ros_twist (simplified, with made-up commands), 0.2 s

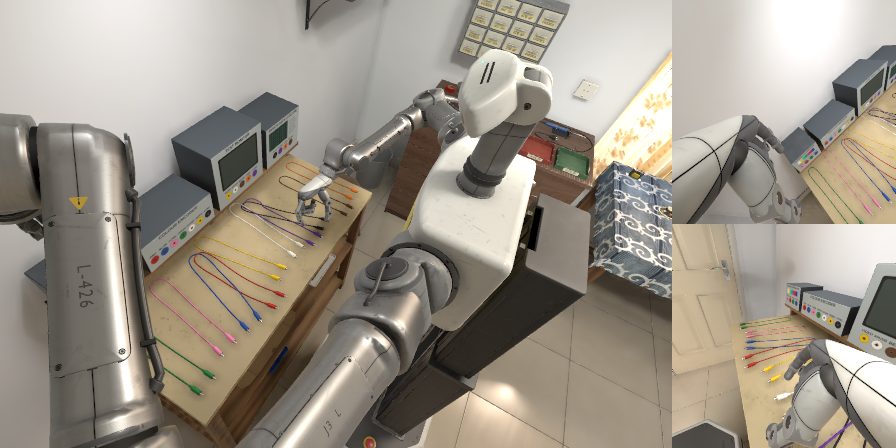R 413 -128 892, -40 35 -85, 68 74 -1, 43, tips 12 9 133, 16 89 131, 7 47 80, -11 43 72. L 504 419 1325, -9 -7 -99, -98 20 7, 47, tips 12 -9 133, 17 -97 136, 7 -47 81, -11 -43 72. Base. Camera 97 532 1744, 22 -61 -76, -87 -48 13

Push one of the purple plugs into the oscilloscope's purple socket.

right_twist: {linear: {x: 0.020, y: -0.041, z: -0.043}, angular: {x: -0.12, y: 0.08, z: 0.31}}
right_gripper: {position: 0.031}
right_thumb: {thumb_x: 0.006, thumb_y: 0.034, thumb_z: -0.035}
right_index: {index_x: 0.000, index_y: -0.031, index_z: -0.018}
right_middle: {middle_x: 0.000, middle_y: 0.000, middle_z: 0.000}
right_ring: {ring_x: 0.000, ring_y: 0.000, ring_z: 0.000}
left_twist: {linear: {x: -0.018, y: -0.043, z: -0.246}, angular: {x: -0.20, y: 0.38, z: -0.66}}
left_gripper: {position: 0.034}
left_thumb: {thumb_x: 0.011, thumb_y: -0.034, thumb_z: -0.035}
left_index: {index_x: 0.000, index_y: 0.038, index_z: -0.034}
left_middle: {middle_x: 0.000, middle_y: 0.000, middle_z: 0.000}
left_ring: {ring_x: 0.000, ring_y: 0.000, ring_z: 0.000}
cmd_vel: {linear: {x: 0.000, y: 0.000}, angular: {z: 0.00}}
